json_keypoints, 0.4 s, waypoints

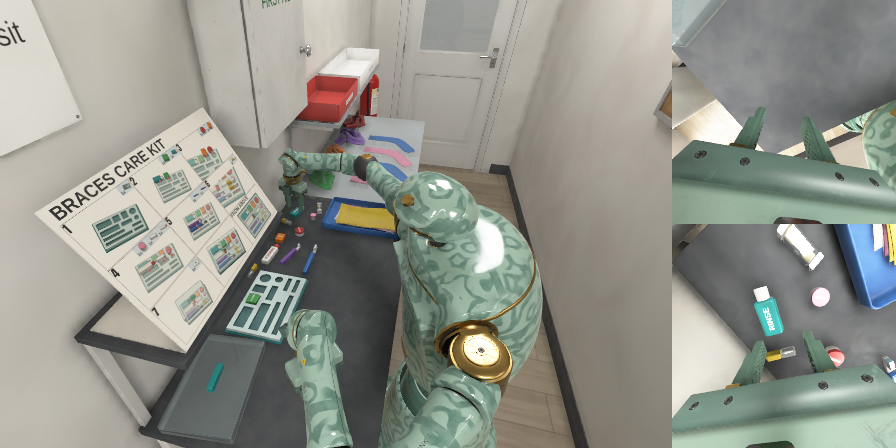R 475 -639 63, -1 0 -100, -79 61 1, 52. L 409 170 124, -2 -2 -100, -88 -47 2, 50. Base. Camera 400 583 887, -6 -80 -60, -100 7 0
{"right": {"points": [476.5, -638.8, 182.6, 504.1, -661.0, 62.4, 446.7, -616.8, 62.9]}, "left": {"points": [410.9, 171.5, 243.6, 377.9, 153.1, 124.5, 439.8, 186.0, 122.9]}, "base": [0.0, 0.0, 0.000]}

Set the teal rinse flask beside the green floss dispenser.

{"right": {"points": [474.5, -648.8, 179.6, 502.1, -671.0, 59.4, 444.7, -626.9, 59.9]}, "left": {"points": [410.8, 171.8, 243.6, 377.9, 153.3, 124.4, 439.8, 186.3, 122.8]}, "base": [0.0, 0.1, 0.000]}
